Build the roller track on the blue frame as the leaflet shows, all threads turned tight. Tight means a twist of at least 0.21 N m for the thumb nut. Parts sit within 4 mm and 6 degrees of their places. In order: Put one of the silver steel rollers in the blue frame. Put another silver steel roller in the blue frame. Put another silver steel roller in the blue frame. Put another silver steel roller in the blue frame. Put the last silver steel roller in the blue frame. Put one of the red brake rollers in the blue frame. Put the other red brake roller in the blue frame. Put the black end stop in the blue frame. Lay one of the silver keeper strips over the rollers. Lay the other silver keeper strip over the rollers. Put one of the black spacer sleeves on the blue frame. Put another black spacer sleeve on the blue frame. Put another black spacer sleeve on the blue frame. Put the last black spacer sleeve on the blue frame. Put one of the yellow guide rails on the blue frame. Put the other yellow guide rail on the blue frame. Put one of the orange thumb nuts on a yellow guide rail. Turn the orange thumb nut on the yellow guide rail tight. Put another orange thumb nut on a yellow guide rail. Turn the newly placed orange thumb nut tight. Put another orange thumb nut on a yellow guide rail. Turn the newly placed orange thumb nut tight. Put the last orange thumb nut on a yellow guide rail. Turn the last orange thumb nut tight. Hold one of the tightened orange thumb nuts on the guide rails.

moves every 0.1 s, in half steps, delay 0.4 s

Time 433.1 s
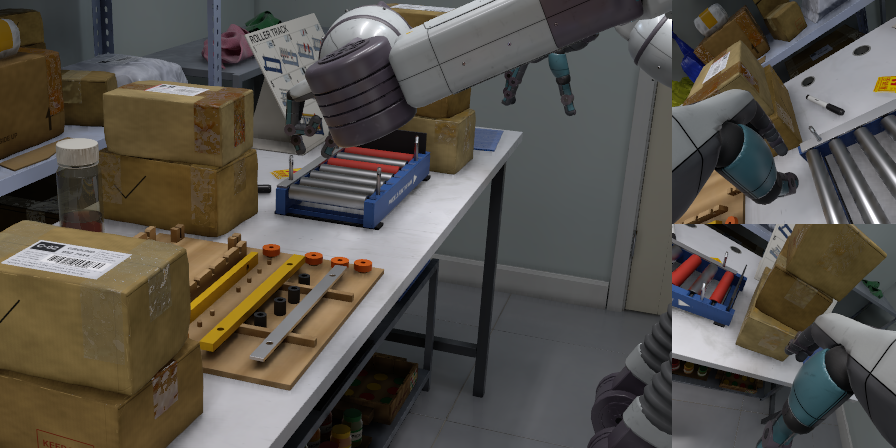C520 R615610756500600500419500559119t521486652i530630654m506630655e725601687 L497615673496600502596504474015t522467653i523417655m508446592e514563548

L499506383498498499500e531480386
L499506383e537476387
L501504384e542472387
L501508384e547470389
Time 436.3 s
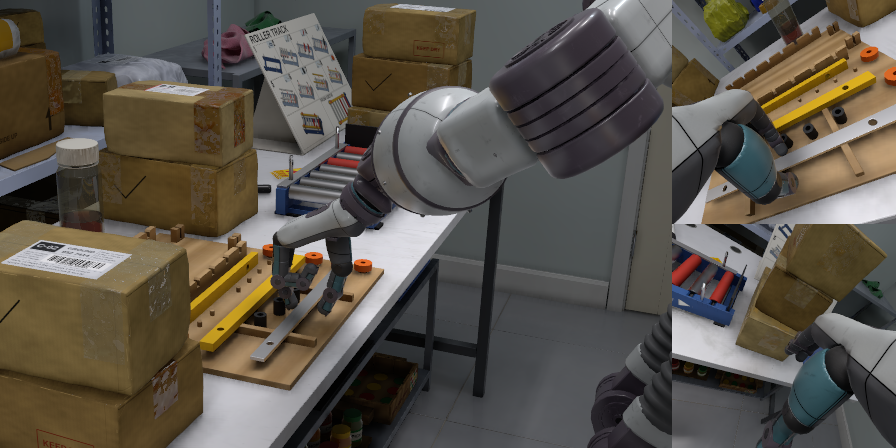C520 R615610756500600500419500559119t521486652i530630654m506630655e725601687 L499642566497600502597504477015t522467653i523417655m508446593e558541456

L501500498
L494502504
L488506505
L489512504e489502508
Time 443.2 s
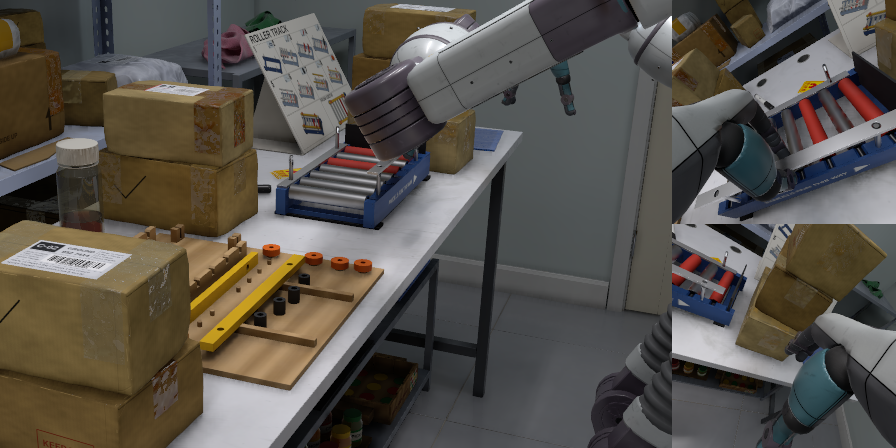C520 R615610757500600500419500559119t521486652i530630654m506630655e725600687 L538623706498600505597503474006t521462653i524427655m509444579e527577586

L502512501e499498502
L500514500
L498514499
L500520500
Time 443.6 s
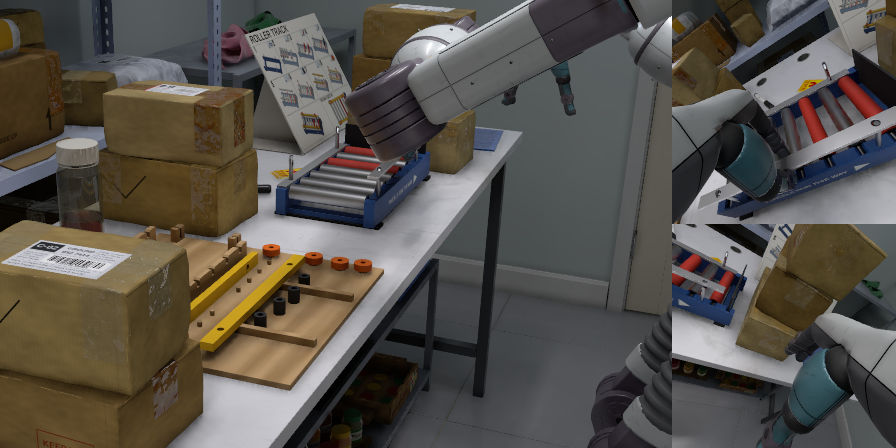C520 R615610756500600500419500559119t521486652i530630654m506630655e725600687 L538624705498600504597503474006t521462653i524427655m509444579e527577586

L500522500
L500522500
L500518500
hold
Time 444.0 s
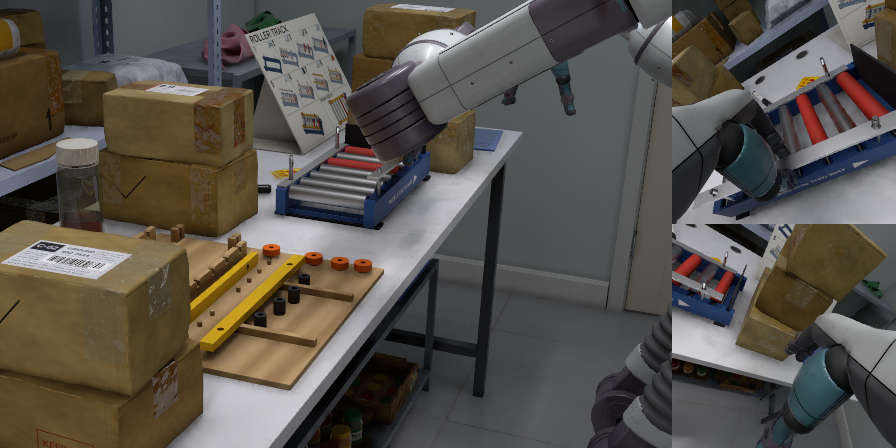C520 R615610756500600500419500559119t521486652i530630654m506630655e725600687 L538627705498600504596503474006t521462653i524427655m509444579e528577586

hold
hold
L500502500t501493499i501507498
Lt500498499i500502499
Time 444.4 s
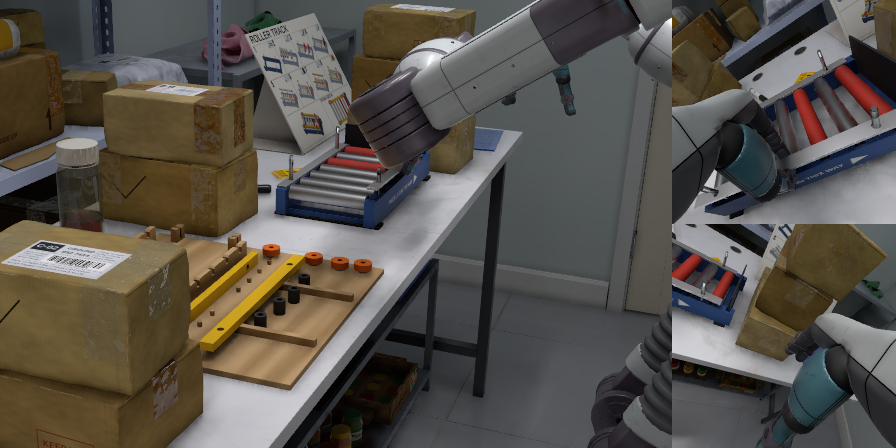C520 R615610756500600500419500559119t521486652i530630654m506630655e725600687 L538631706498600504596503474006t521462653i524427655m509444579e529579586

Lt500501500i500499500
hold
Li500499500
Lt501501500i500498500
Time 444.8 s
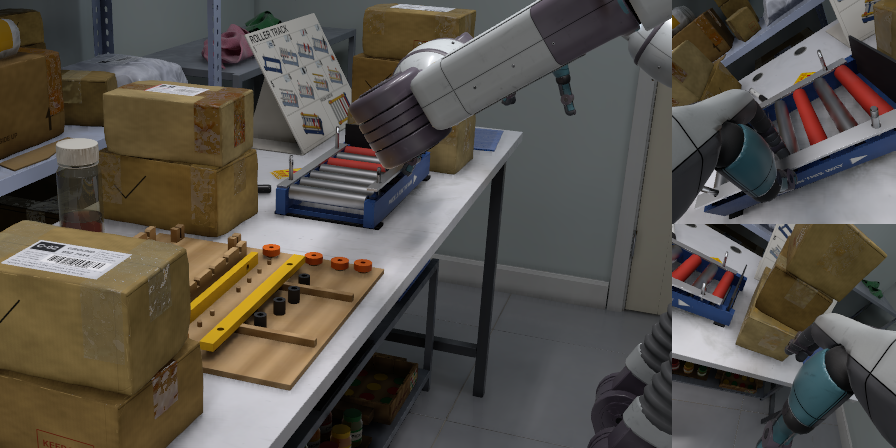C520 R615610756500600500419500559119t521486652i530630654m506630655e725600687 L538631706497600504596504474007t521463653i524427655m509444579e529579585

Lt500503500i499496500
Lt500506500i498491500m500500502
Lt500504500i498489500m500504505
Lt500501500i498490500m500501509
L500498500t500498500i499493500m500500505
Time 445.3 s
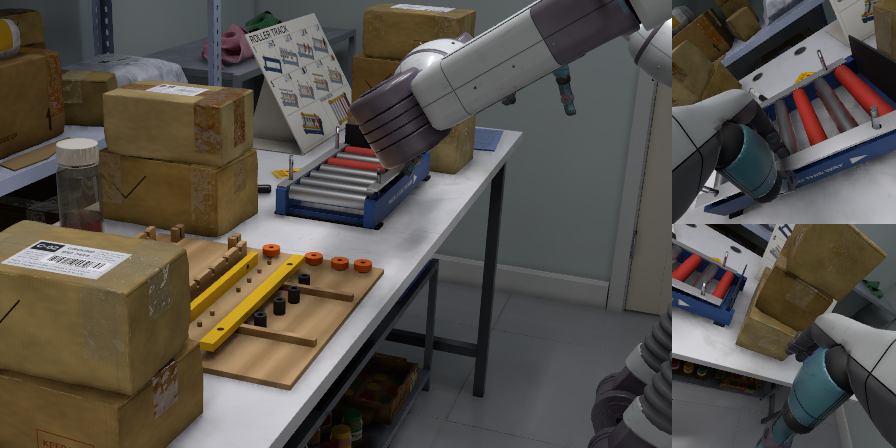C520 R615610756500600500419500559119t521486652i530630654m506630655e725600687 L538631706498600504596504474009t521464653i524426655m509444579e529579585

L500480500m500499507
L499458497500502500500t500498500i500501500m500500503e486480502
L495432488500506500500i500504500e473466491
L489420470500510500500m499500503e465460471
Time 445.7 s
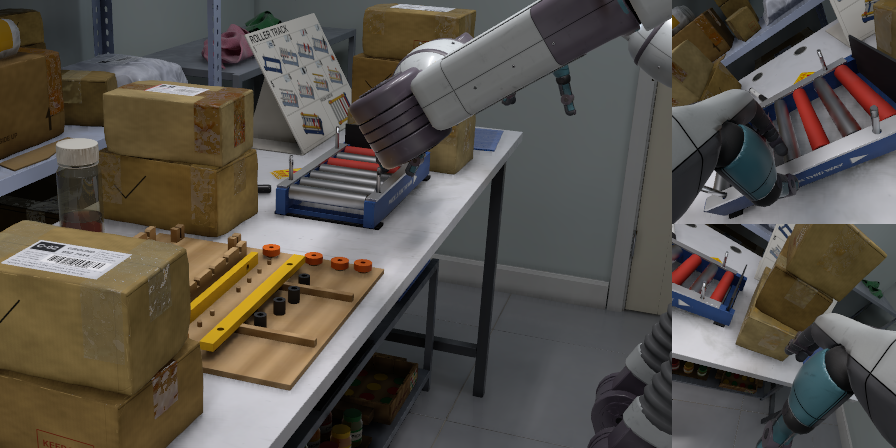C520 R615610756500600500419500559119t521486652i530630654m506630655e725600687 L538631706498600504597503474017t521469653i523415655m509447586e529579585

L475432438500514500500i500503500e458464432
L465456410500518500500i500502500e457468395
L457484391498522499500m500499501e461474368
L456498388498524499500m500499501e470474355
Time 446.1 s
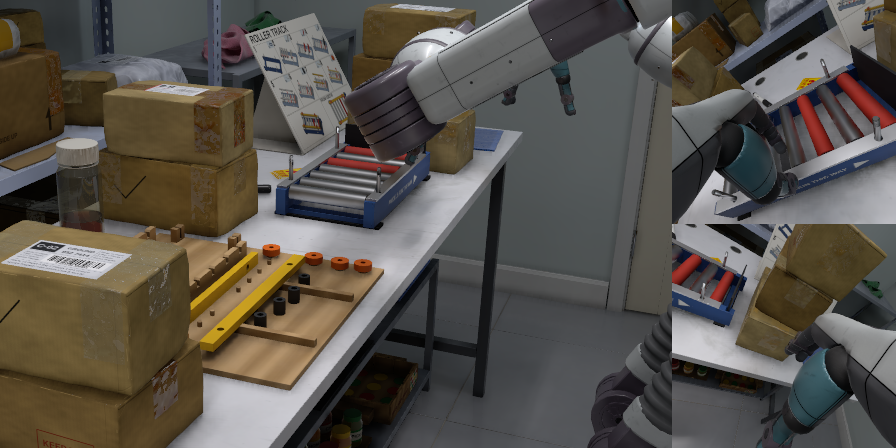C520 R615610757500600500419500559119t521486652i530630654m506630655e725600687 L538622704497600504596504471015t521466653i523415655m509446590e524574583

L457508386498526499500e480474349
L458508389500528500500e488466346
L457506386500530500500e496460343
L457506386498530499500e506456346
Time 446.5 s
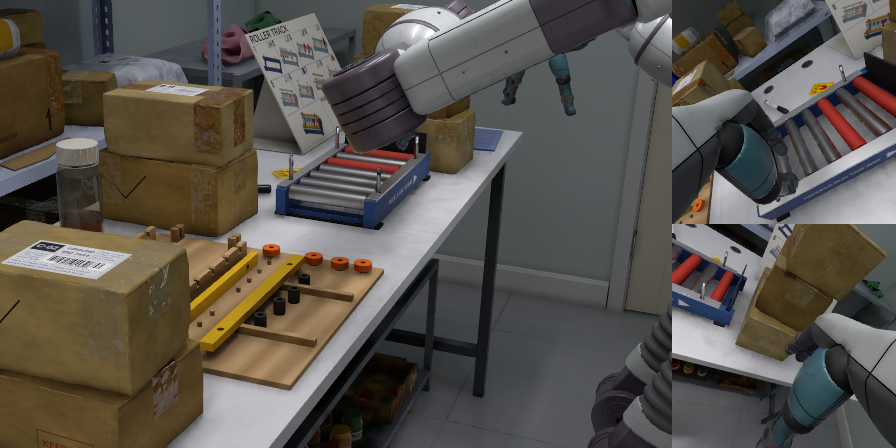C520 R615610756500600500419500559119t521486652i530630654m506630655e725600687 L531614686497600505591504459014t521466653i523417655m508446592e517568559

L457508386499530497500e516452349
L456506388501530498500e525446353
L456506388500530500500e531440359
L456506388500532500500e538438367
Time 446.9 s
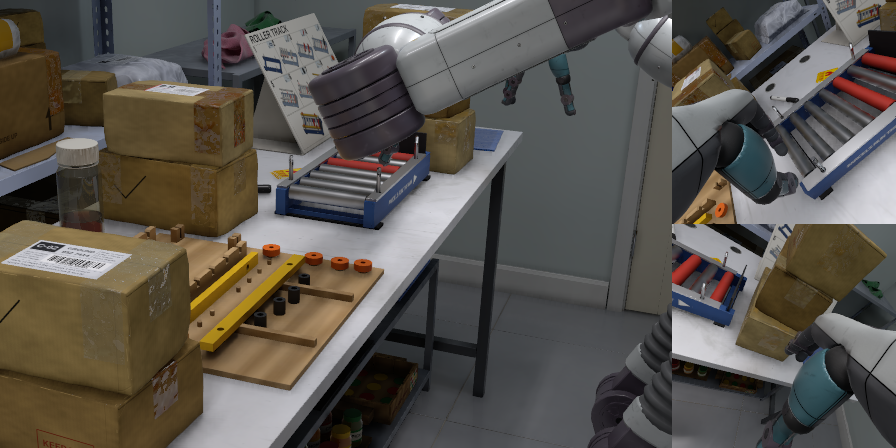C520 R615610756500600500419500559119t521486652i530630654m506630655e725601687 L522615663497600504581505441015t521466653i523417655m508446593e516560528

L456508388500532500500e545436377
L454508387501532498500e548434388
L456506388499530497500e548432401
L456506388498530499500e546432414
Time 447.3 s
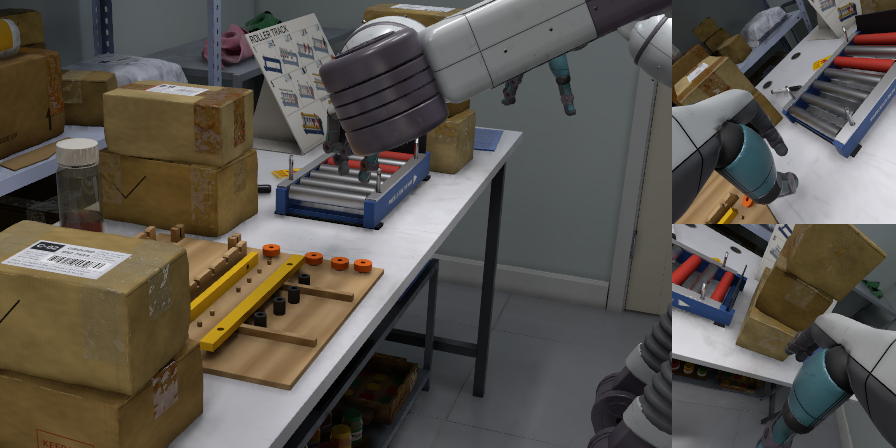C520 R615610756500600500419500559119t521486652i530630654m506630655e725601687 L514616643498600504569505427015t521466653i523417655m508446593e520552506

L456508388500530500500e545434424
L454508387500530500500
L454506387501528498500
L453506389498526499500
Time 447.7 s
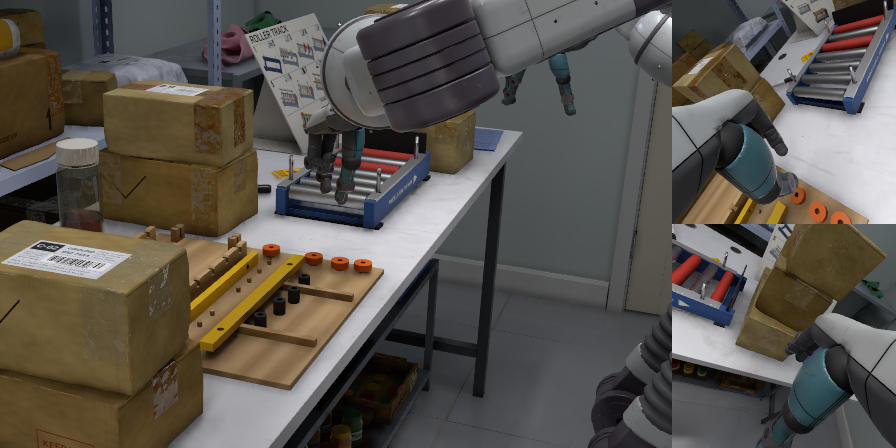C520 R615610756500600500419500559119t521486652i530630654m506630655e725600687 L506618620499600504550505414015t521466653i523417655m508446593e529539483

L455512390498524499500
L459518392498522499500
L462538402498520499500
L468560421498518499500e513514493
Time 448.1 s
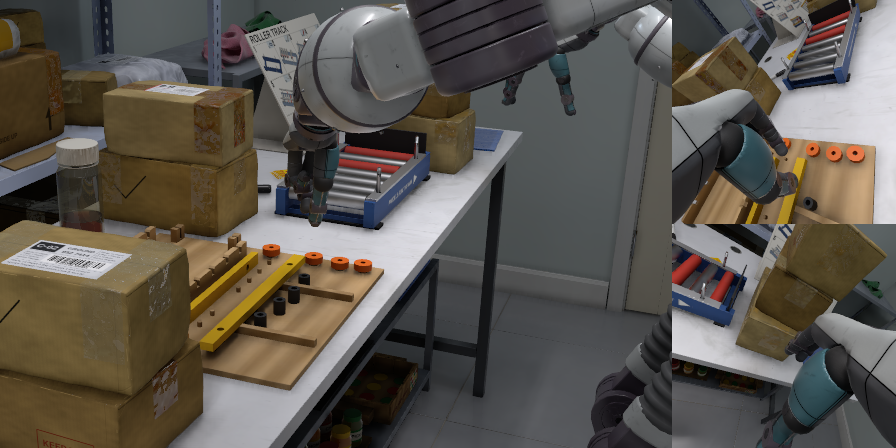C520 R615610756500600500419500559119t521486652i530630654m506630655e725601687 L496619595499600505529505404015t521466653i523417655m508446593e541525466

L480570452500512500500e497520505
L489560477500506500500
L498538495
L499510502
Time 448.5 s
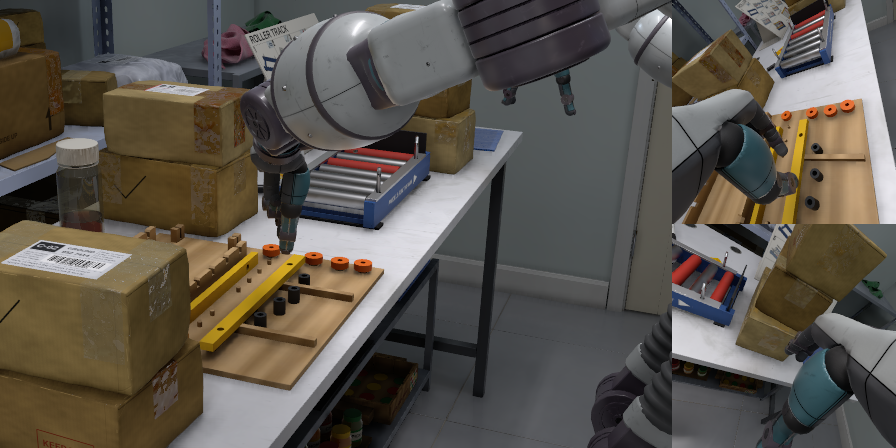C520 R615610756500600500419500559119t521486652i530630654m506630655e725600687 L488625574499600504514504401015t521466653i523417655m508446593e547526460

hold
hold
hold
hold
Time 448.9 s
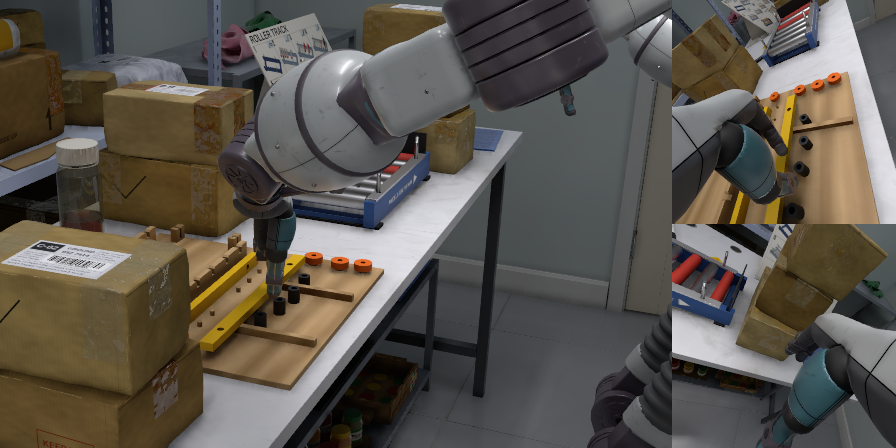C520 R615610756500600500419500559119t521486652i530630654m506630655e725601687 L485635570500600505510505401015t521466653i523417655m508446593e546529462

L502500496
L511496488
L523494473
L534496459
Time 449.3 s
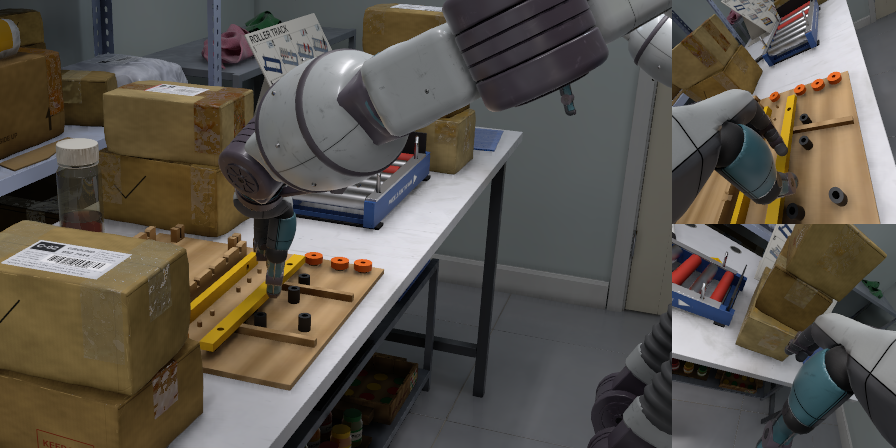C520 R615610756500600500419500559119t521486652i530630654m506630655e725601687 L486635570500600505510505401015t521466653i523417655m508446593e546529462

L540500453500502500500
L536504456
L528504467
L514506480
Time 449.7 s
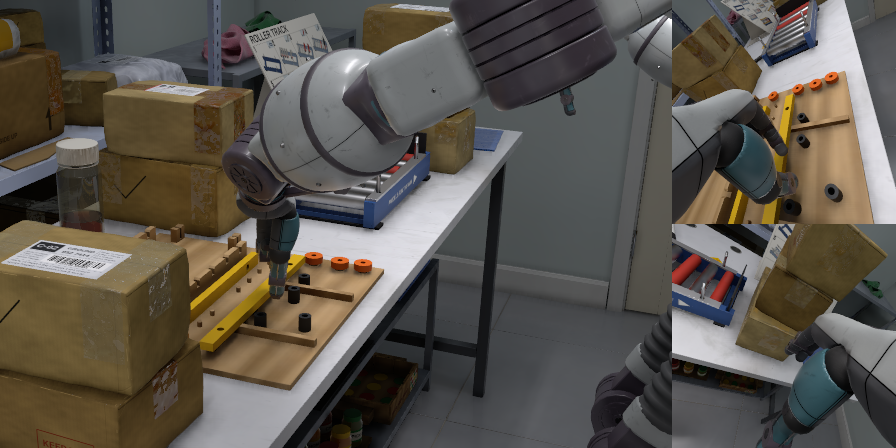C520 R615610757500600500419500559119t521486652i530630654m506630655e725601687 L487634567500600504510504401015t521466653i523417655m508446593e549528460

hold
hold
hold
L506516501498500499500t500499500i500501500
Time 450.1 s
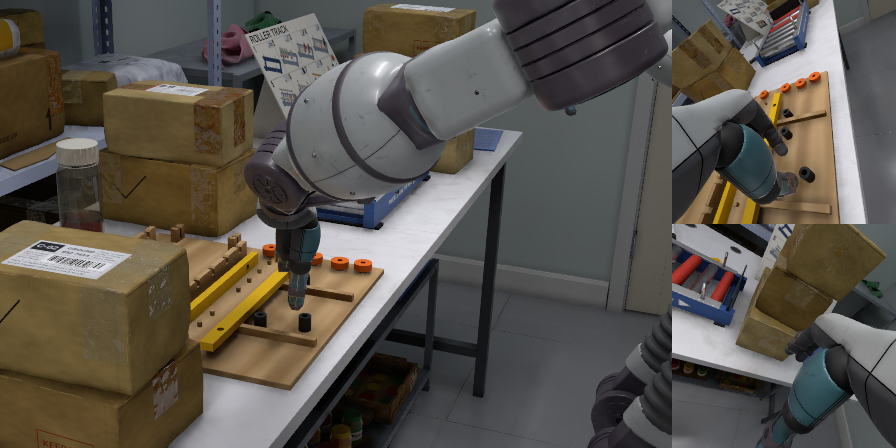C520 R615610756500600500419500559119t521486652i530630654m506630655e725601687 L495635558499600505510505401015t521466653i523417655m508446593e557526453

L513532502t500498500i500503500
L511538501t501495499i501506499m500500497
L504530502t500500501i500501500m501500500e489506508
L500526500t500501500i500499500m500500501
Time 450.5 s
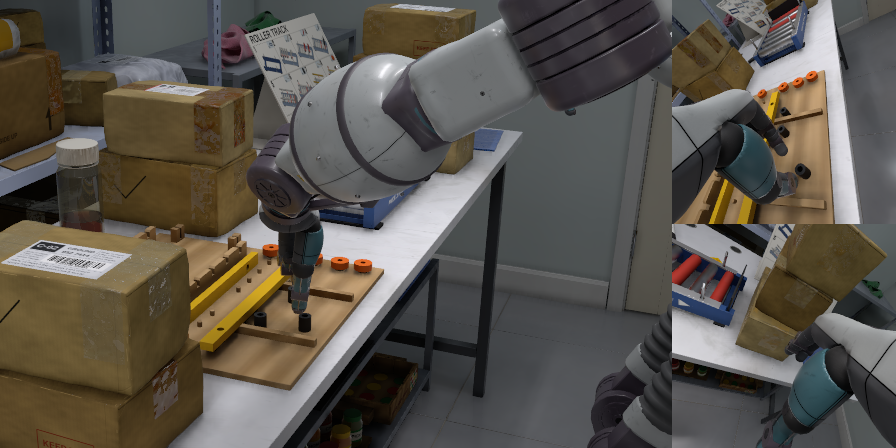C520 R615610756500600500419500559119t521486652i530630654m506630655e725601687 L495635558500600504510504401015t521466653i523417655m508446593e557526453

L498520499m500500502
L501514498
Li500499500
hold
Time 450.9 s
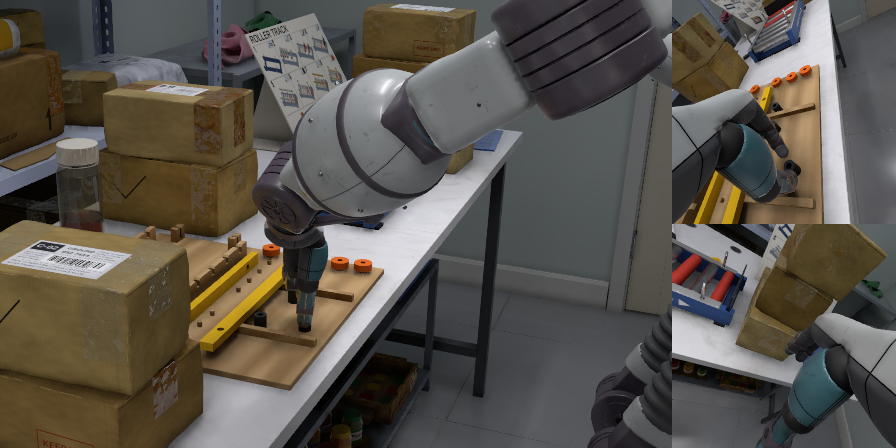C520 R615610756500600500419500559119t521486652i530630654m506630655e725601687 L497641558500600504510504401009t522463653i523422654m509446591e556528454

hold
Lt500497500i500503500
Lt500496500i500504500
Li500504500
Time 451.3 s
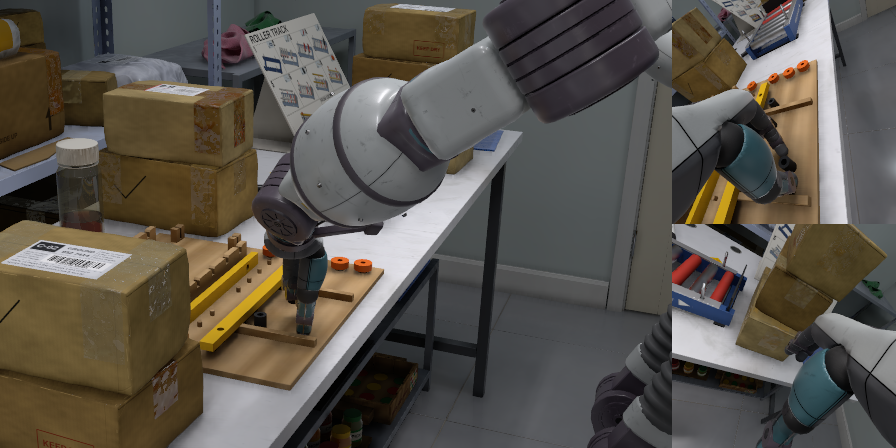C520 R615610756500600500419500559119t521486652i530630654m506630655e725601687 L497644558500600504510504401013t522465653i523419655m509446593e555529455

Lt500497500i501505500
Lt500497500i501504500
Li501505500
Lt499497500i500505500
Lt500499499i500502499m500500499
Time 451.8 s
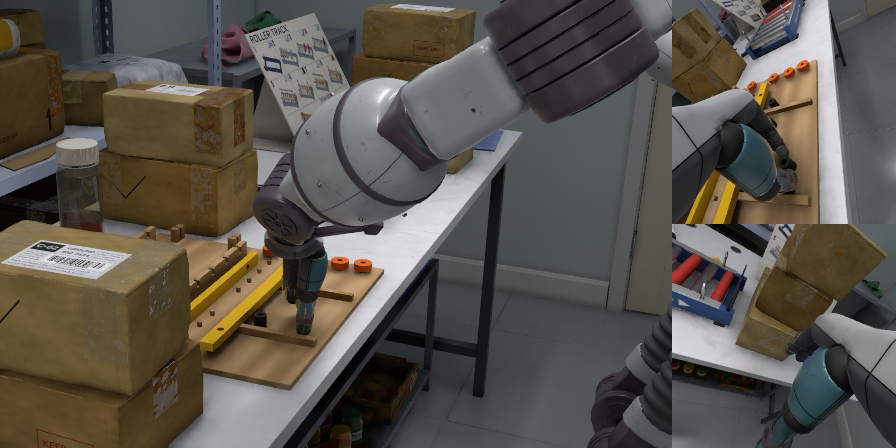C520 R615610756500600500419500559119t521486652i530630654m506630655e725601687 L497644558500600504510504401007t522462653i523422655m509446593e555529455

Lt500495499i500505498m500500496
Lt501493498i501506497
L499492502i501506498m500500496
L499480502t501492498i501507498m500500496
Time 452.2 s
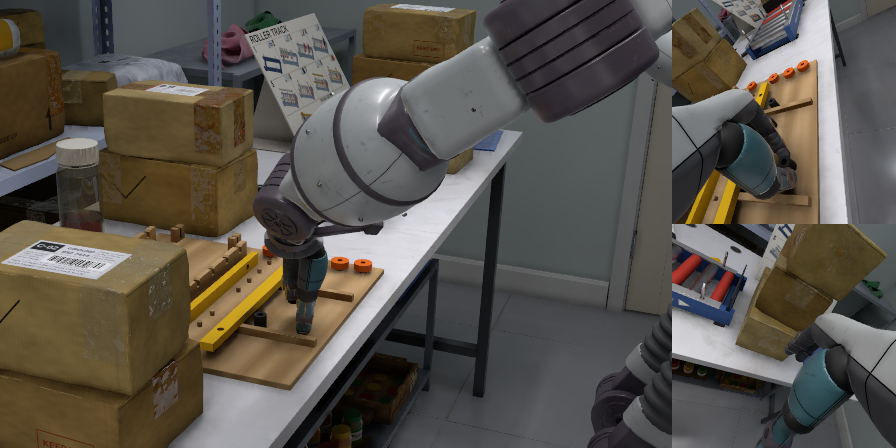C520 R615610756500600500419500559119t521486652i530630654m506630655e725601687 L497644558500600504510504401004t521460653i524426655m509446593e555529455

L500468500m500500496
L501462498t501493498m500500496
L500448500500498500500m500500496
L499424502500492500500
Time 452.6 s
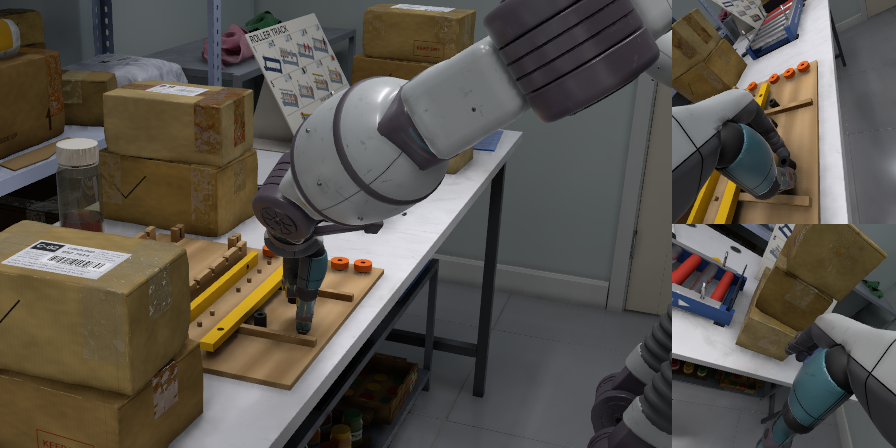C520 R615610756500600500419500559119t521486652i530630654m506630655e725601687 L497643558500600504510504401003t521460653i524427654m509445589e555529455

L500408513500488500500m500500496
L502402530500482500500e515464488
L503418560501478498500m500500497e496476500
L502444589501476498500m500499498e468494519
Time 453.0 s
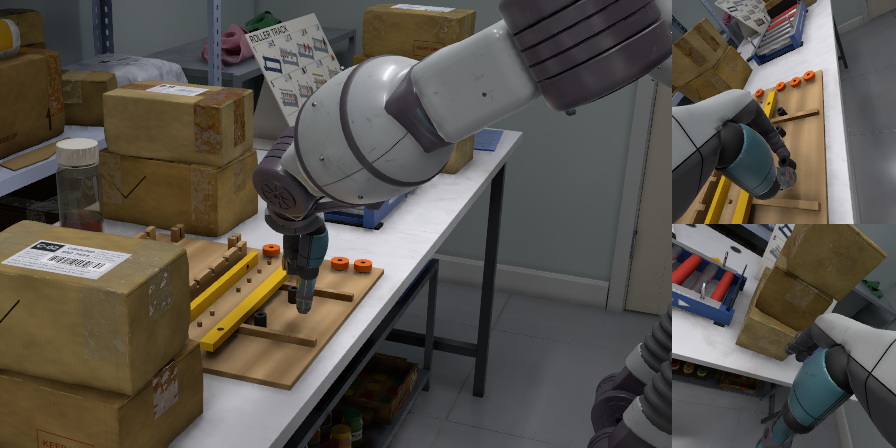C520 R615610756500600500419500559119t521486652i530630654m506630655e725601687 L497632558500600504512504401003t522459653i524427654m509445583e559525452

L505478610501476498500e443510538
L501490617500472500500
L503494618500470500500
L506498617500470500500
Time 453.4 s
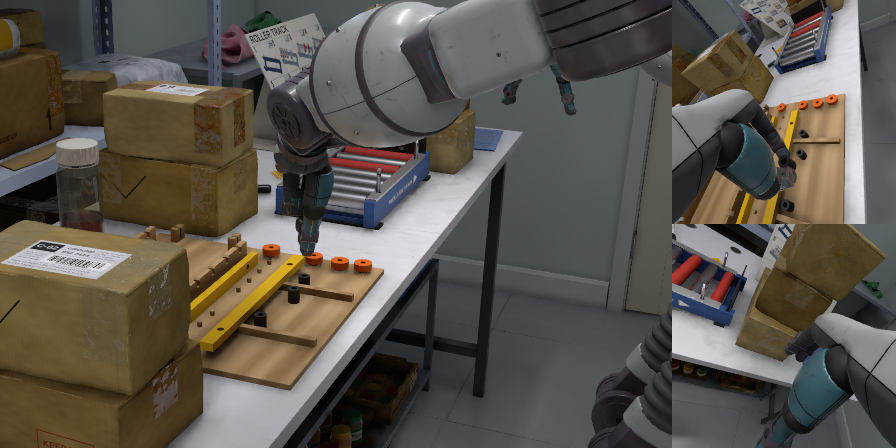C520 R615610756500600500419500559119t521486652i530630654m506630655e725600687 L497616566499600504524504403003t522459653i524427654m509445580e560520450

L504498616501470503500
L504498616501468503500
L504498616502466501500e431554588
L504498616502466501500e430554602
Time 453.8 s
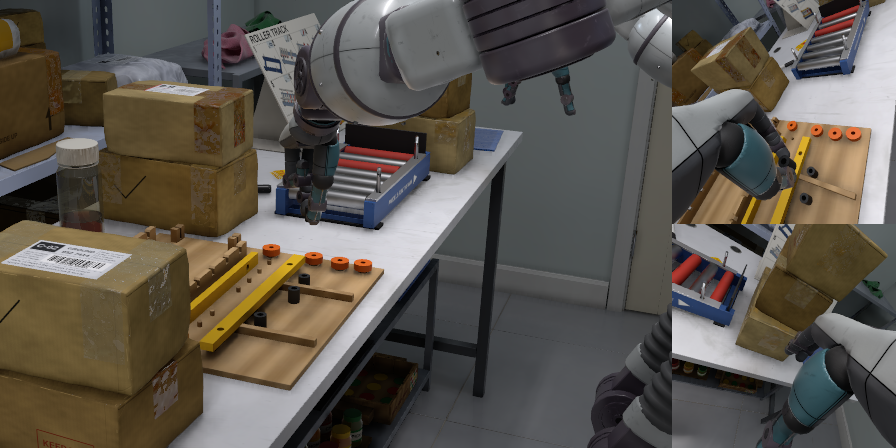C520 R615610756500600500419500559119t521486652i530630654m506630655e725600687 L498614592500600503544503410004t522459653i524427654m509444579e544525463

L504498616499466502500e431554609
L505498619499466502500e435556619
L505500619499468502500e440554627
L504500616499468502500e448548633
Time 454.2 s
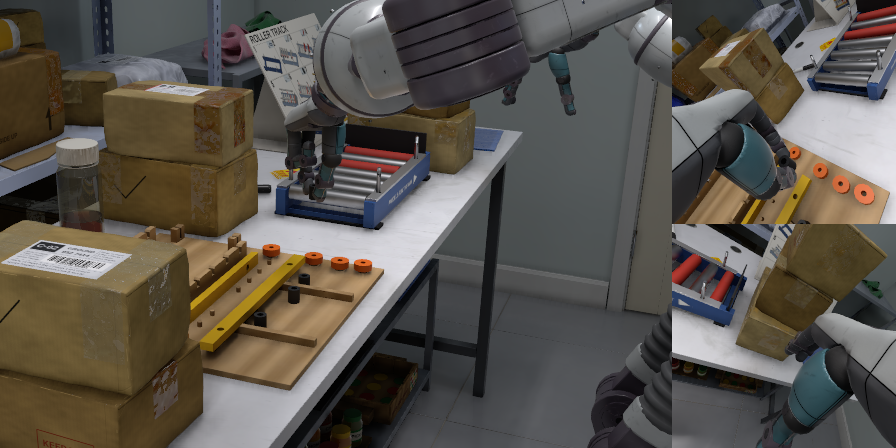C520 R615610756500600500419500559119t521486652i530630654m506630655e725600687 L499613616499600503564504423004t522459653i524427654m509444579e529535480

L505502615499468502500e454544638
L504498616499468502500e463540643
L504500616499470502500e470536647
L503498618499472502500e479530647
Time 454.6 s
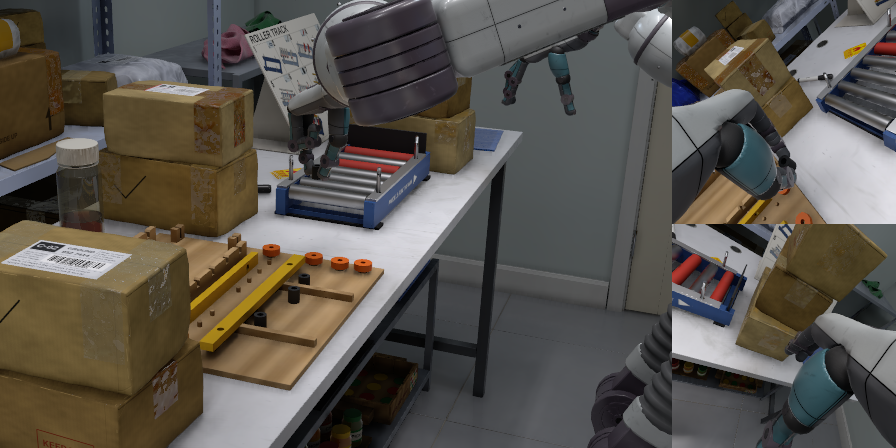C520 R615610756500600500419500559119t521486652i530630654m506630655e725600687 L499612640497600503579504439003t522459653i524427654m509444579e517545506

L495500616497474501500e487526644
L482498614498476499500e495518639
L462502602500478500500e498508623
L439506585499480502500e502502602
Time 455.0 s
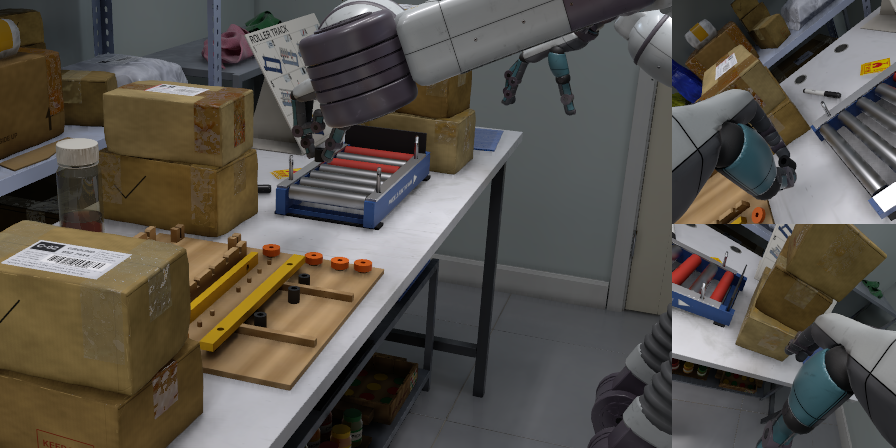C520 R615610756500600500419500559119t521486652i530630654m506630655e725600687 L500612663496600503590504458003t522459653i524427654m509444579e511552534

L434514563499484502500e504502576
L449526539e508506547
L470530519e505510521
L487518504
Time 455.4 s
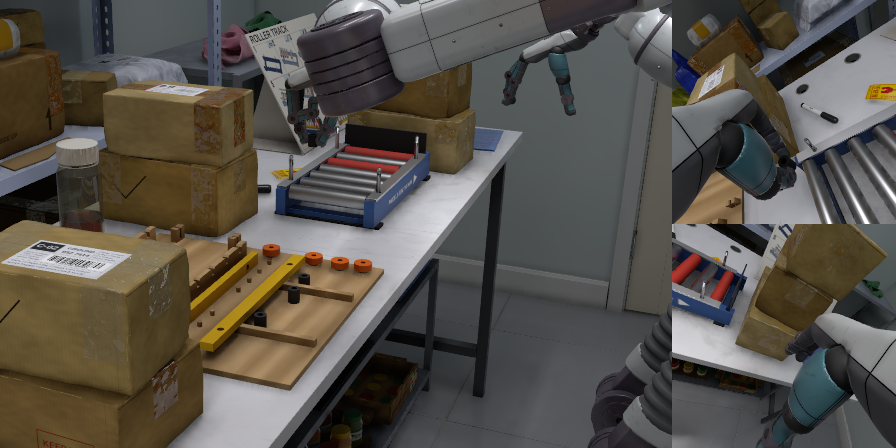C520 R615611757500600500419500559119t521486652i530630654m506630655e725600687 L495611682497600501596504471003t522459653i524427654m509444579e510554555

hold
hold
hold
L503508504
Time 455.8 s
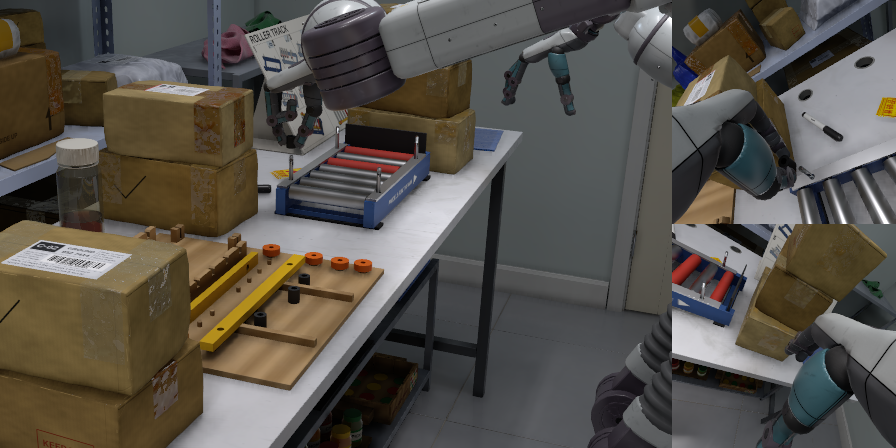C520 R615611756500600500419500559119t521486652i530630654m506630655e725600687 L486616690496600501597504476003t522459653i524427654m509444579e511555566

L503512508
L504514509
L503512508
L502512505
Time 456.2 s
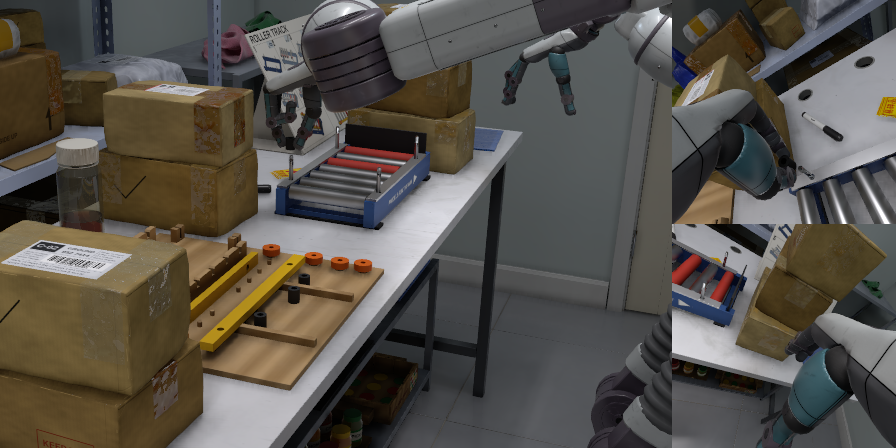C520 R615610756500600500419500559119t521486652i530630654m506630655e725601687 L486616690496600501597504476003t522459653i524427654m509444579e512556566

L499512502
L498516499
L501522498
L501528498
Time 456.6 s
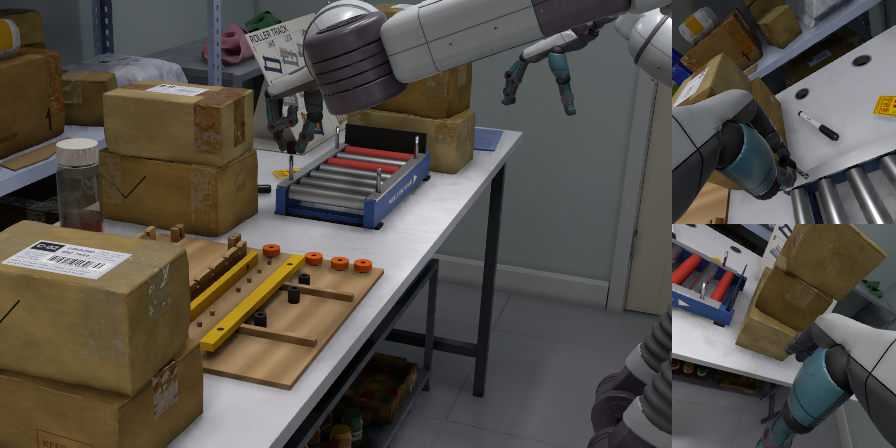C520 R615610756500600500419500559119t521486652i530630654m506630655e725601687 L487619692496600501597504476003t522459653i524427654m509444579e512557568

L500532500e506510501
L500534500e505510503
L500534500e505512503
L500530500e506514501
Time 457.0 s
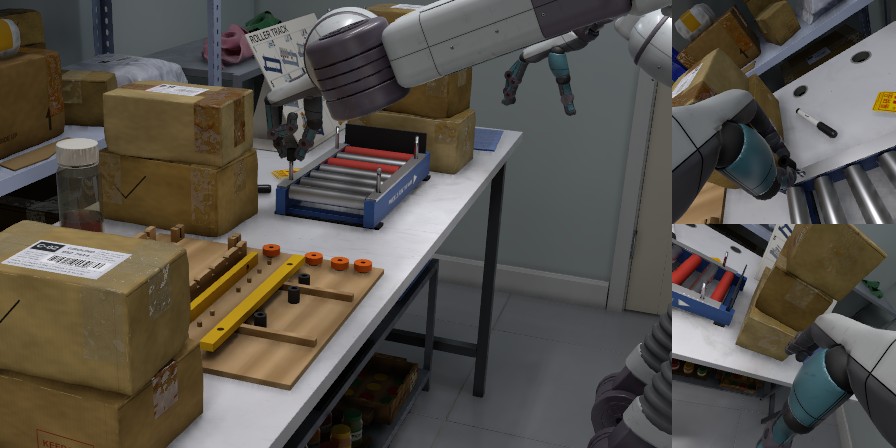C520 R615610756500600500419500559119t521486652i530630654m506630655e725600687 L487622692496600501597504476003t522459653i524427654m509444579e513559568

L500520500e504508500
hold
hold
hold
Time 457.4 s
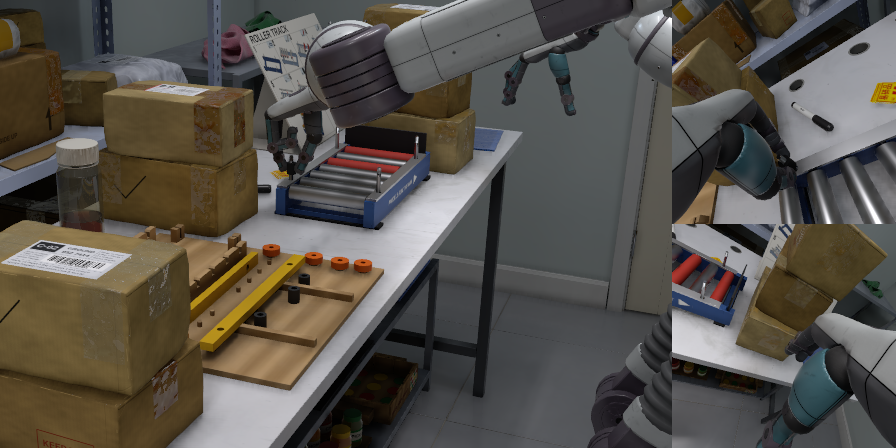C520 R615611756500600500419500559119t521486652i530630654m506630655e725600687 L487629692496600501597504476003t522459653i524427654m509444579e514561569

Lt501495499i501505499
Lt500498500i500502500
Lt500501500i500499500
hold
Lt500501500
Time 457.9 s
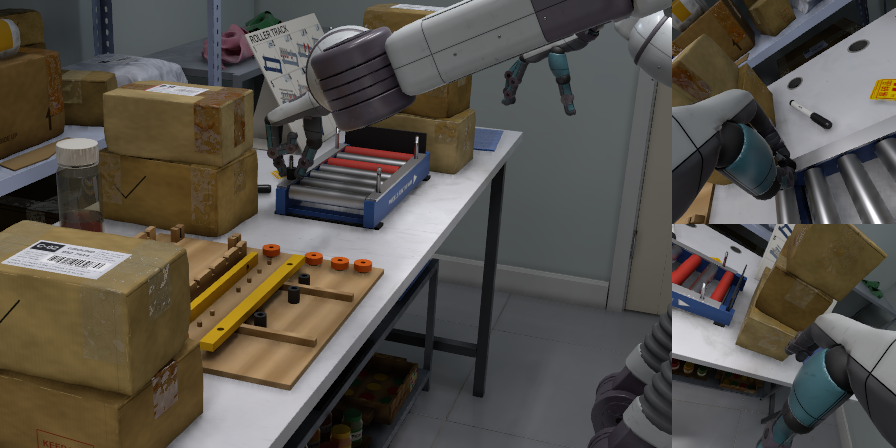C520 R615610756500600500419500559119t521486652i530630654m506630655e725600687 L487631692496600501597504476004t522459653i524426655m509444579e515562569

Lt500501500i500499500
Lt500503500i499497500
Lt500506500i499493500m500501503
Lt500505500m500502505
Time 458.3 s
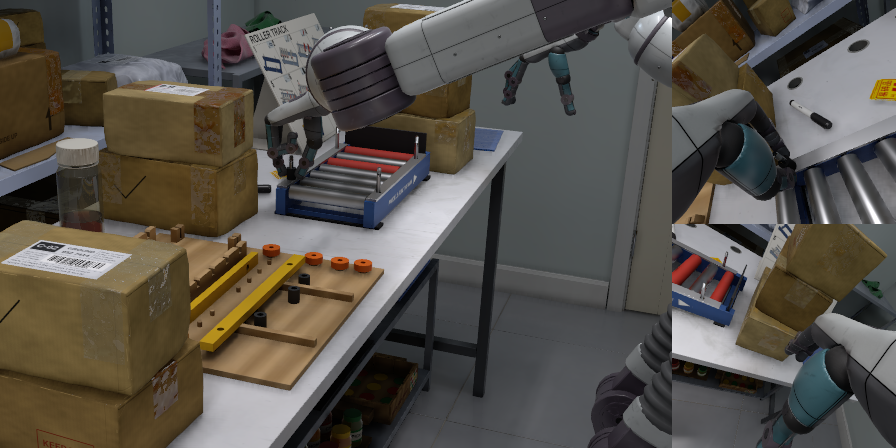C520 R615610756500600500419500559119t521486652i530630654m506630655e725600687 L487631692496600501597504476006t521461653i524425655m509444579e515562569

Lt500503500m500501509
L500498500m500500508
L500482500
L501462498m500500503
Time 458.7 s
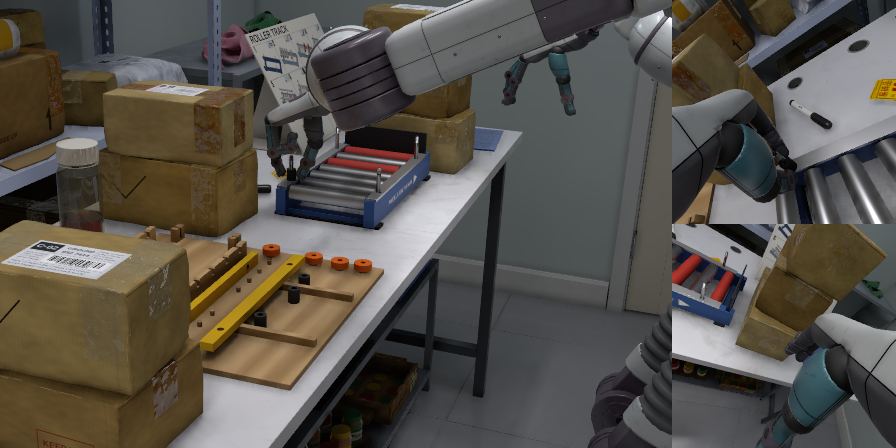C520 R615610756500600500419500559119t521486652i530630654m506630655e725600687 L487631692496600501597504476011t521464653i523421655m509445581e515562569

L506438488500504500500m500500503
L514428471500508500500e481466459
L527442442500514500500m500500503e481468427
L540470417500518500500e487480402
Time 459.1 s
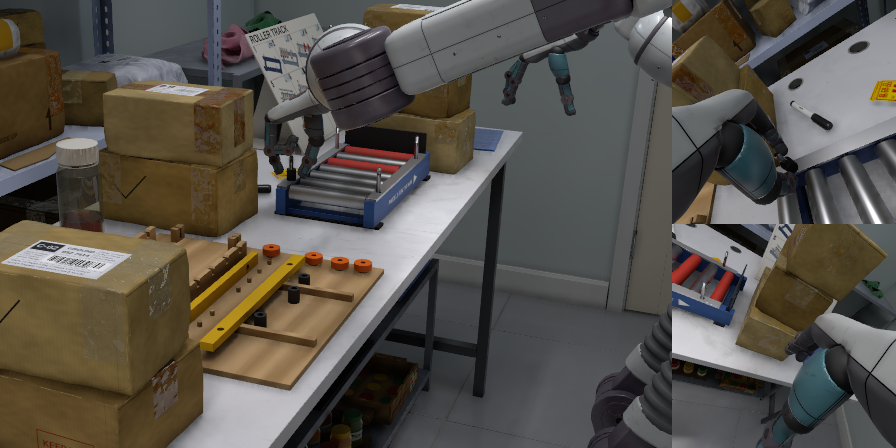C520 R615610756500600500419500559119t521486652i530630654m506630655e725600687 L487627692496600501597504476014t521466653i523418655m509446589e514561568

L544500399499522497500e497494382
L538512394499526497500e503494374
L528516391499528497500e511488369
L518514390499528497500e516482367
